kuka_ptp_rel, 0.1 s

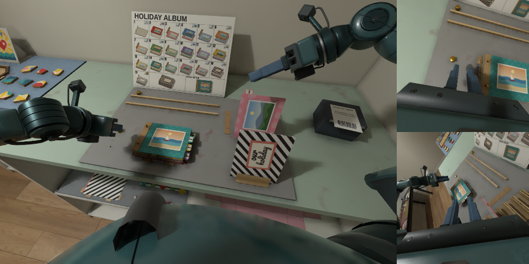R joints 63 83 -54 113 128 -56 -9, 441 -249 243, 34 76 -56, 61 -63 -49, 22. L joints 87 51 -101 116 -129 52 55, 515 139 87, 57 -27 -77, -43 -90 0, 20. Torso joints 346. Base. Head -14 49. Camera 105 -19 471, 64 -16 -75, -25 -97 0

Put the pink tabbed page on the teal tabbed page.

R: PTP_REL {A1 -0.17, A2 -0.06, A3 0.52, A4 -3.32, A5 0.83, A6 -4.73, A7 -5.77}
L: PTP_REL {A1 -0.02, A2 0.06, A3 -0.01, A4 0.03, A5 -0.01, A6 -0.02, A7 -0.02}
